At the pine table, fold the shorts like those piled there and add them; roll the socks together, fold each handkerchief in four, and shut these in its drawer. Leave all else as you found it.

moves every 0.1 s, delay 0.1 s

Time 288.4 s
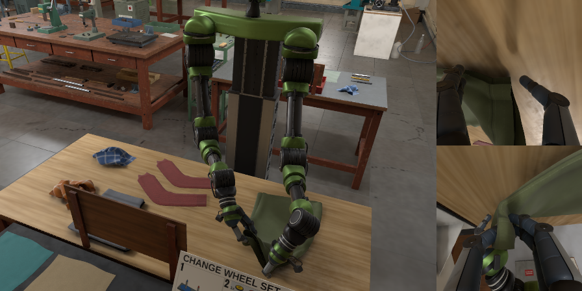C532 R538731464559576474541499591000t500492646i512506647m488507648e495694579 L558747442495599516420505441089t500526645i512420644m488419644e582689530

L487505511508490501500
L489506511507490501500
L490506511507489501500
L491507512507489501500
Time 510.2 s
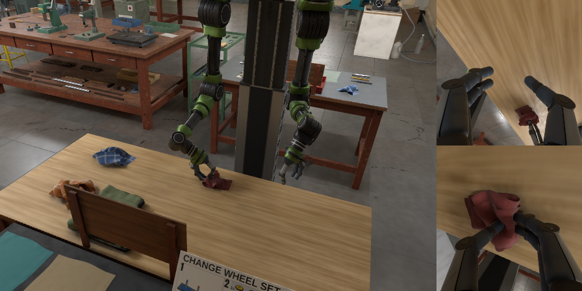C532 R497751579538592491411539522015t500481646i512513648m488513647e499669655 L584714533500600500422500438052t500535645i512466646m488465646e603668629

Ri500492499m500493499
Ri500493499
Ri500493499m500494499
Ri500493499m500494499
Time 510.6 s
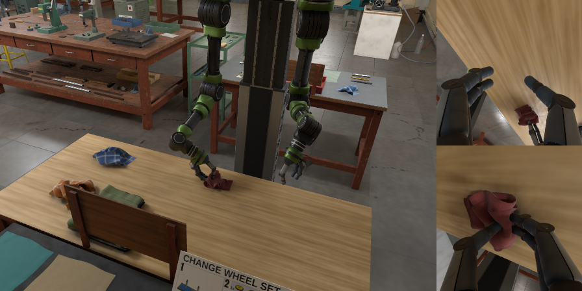C532 R497751579538592491411539522012t500478646i512507647m488508647e499669655 L584714533500600500422500438052t500535645i512466646m488465646e603668629

Ri500493499
Rt500502499m500494500
Rm500494500
Rt500514495i500490495m500491496
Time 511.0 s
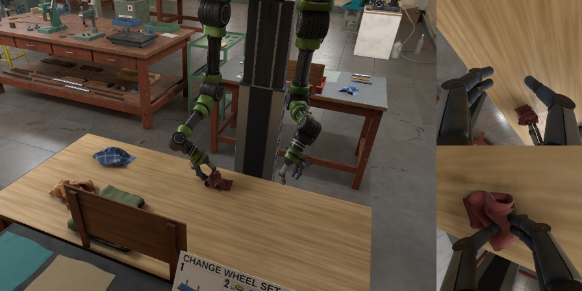C532 R497751579538592491411539522011t500476646i512504648m488505648e499669655 L584714533500600500422500438052t500535645i512466646m488465646e603668629

Rt500525489i500482490m500484490
Rt500533484i500477486m500479486
Rt500530485
Rm500482489
R500501502t500528487
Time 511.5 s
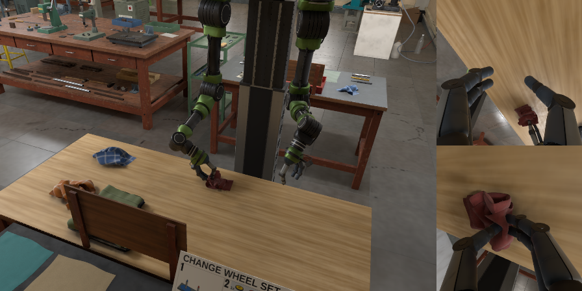C532 R497751579538592491411539522003t500481644i512501646m488501645e499669655 L584714533500600500422500438052t500535645i512466646m488465646e603668629

R500500502500500502500
R501498502501500504500
R502496501502500507500
R502494501502500509500
R503491501502500511500
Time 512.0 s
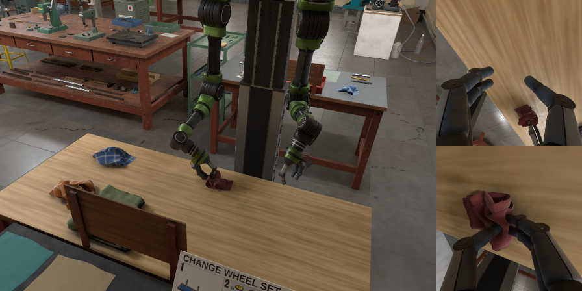C532 R498750579533594492409534522002t500482644i512501646m488502645e500669657 L584715533500600500422500438052t500535645i512466646m488465646e603668629

R503488501503500513500
R504486500503500515500
R505485500503500515500
R506484499503500514500
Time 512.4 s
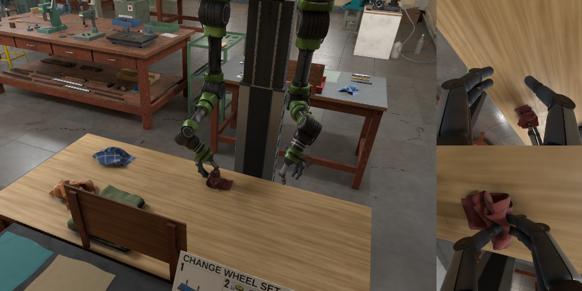C532 R498747578518598495404519523002t500483644i512501646m488502646e502669662 L584714533500600500422500438052t500535645i512466646m488465646e603668629

R507484499503500513500
R508484499503500512500
R510485499502500512500
R512487499502500513500
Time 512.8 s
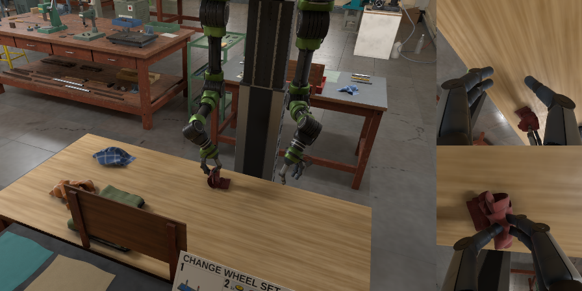C532 R500741578502600500403502523002t500483644i512501646m488503646e501669665 L584714533500600500422500438052t500535645i512466646m488465646e603668629

R514489499503500515500
R515492498504500516500
R517495497504500517500
R518497496504500517500
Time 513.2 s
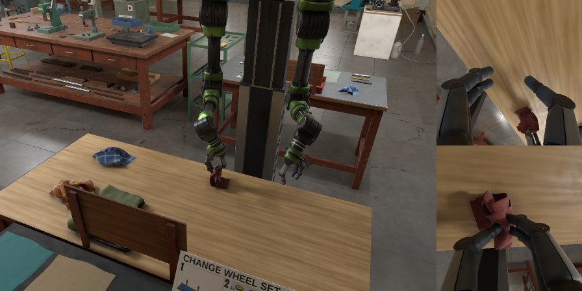C532 R504738577484599504404484523002t500483644i512501646m488503646e500669664 L584714533500600500422500438052t500535645i512466646m488465646e603668629

R518499496503500516500m500480488
R518500496503500515500
R517503498503500515500
R516505498503500514500
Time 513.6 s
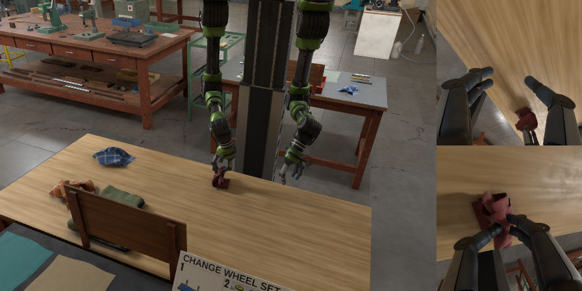C532 R510738576465593508409464522002t500483644i512502646m488503646e499669658 L584714533500600500422500438052t500535645i512466646m488465646e603668629

R516508498503500513500
R515509497502500512500
R514510498503500512500
R513511498503500514500
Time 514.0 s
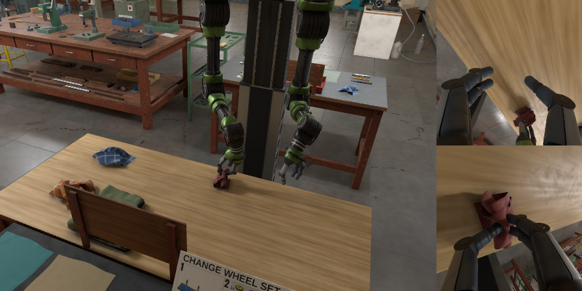C532 R515741574451586512416449520002t500484644i512502646m488503646e501669651 L584714533500600500422500438052t500535645i512466646m488465646e603668629

R512511498503500515500
R511511499503500515500
R509510499503500514500
R507509500503500512500
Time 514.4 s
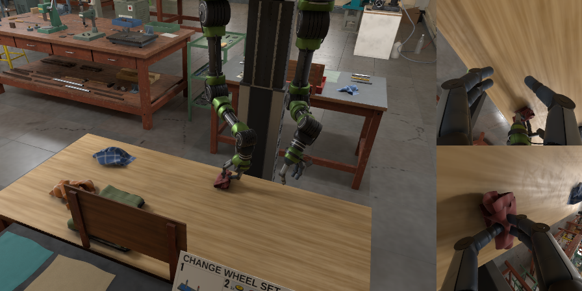C532 R519744574436575515427434518001t500484643i512502646m488503646e507668642 L584714533500600500422500438052t500535645i512466646m488465646e603668629

R505507500502500509500
R503506501501500507500
R501504501501500505500
R500502501
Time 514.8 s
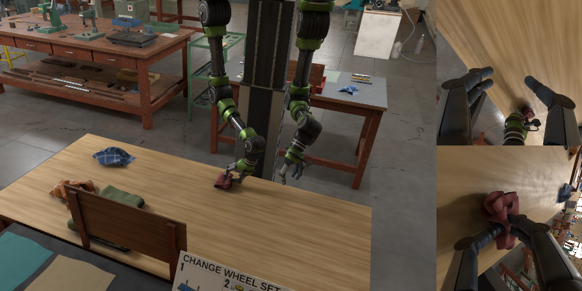C532 R521747573428567517435426516001t500484643i512502647m488503646e510667637 L584715533500600500422500438052t500535645i512466646m488465646e603668629

hold
hold
hold
R498499501
R498498501t500518491i500486491m500487492
